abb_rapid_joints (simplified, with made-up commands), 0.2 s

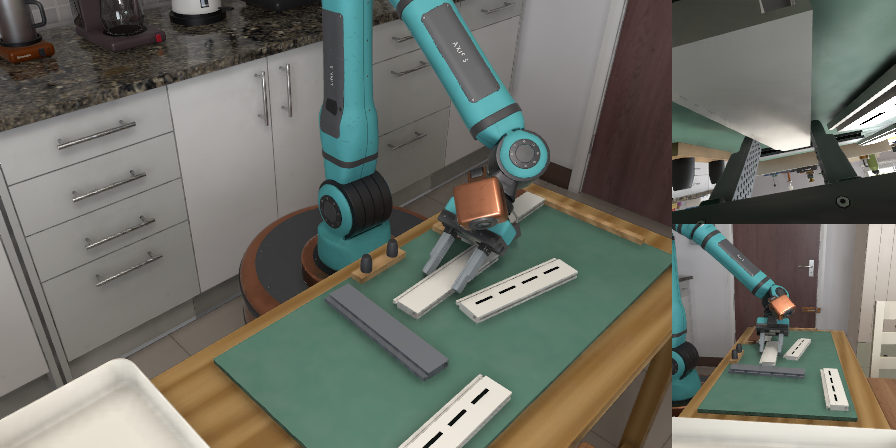R joints -42 -8 138 -60 62 121, 495 163 769, 57 -51 -64, 67 74 0, 48. Camera 1279 53 1377, -83 -7 -55, -7 100 -1
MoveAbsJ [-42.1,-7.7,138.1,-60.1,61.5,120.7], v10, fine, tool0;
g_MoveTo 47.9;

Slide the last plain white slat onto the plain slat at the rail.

MoveAbsJ [-43.0,-7.8,138.2,-59.8,61.9,121.3], v30, fine, tool0;
g_MoveTo 42.0;
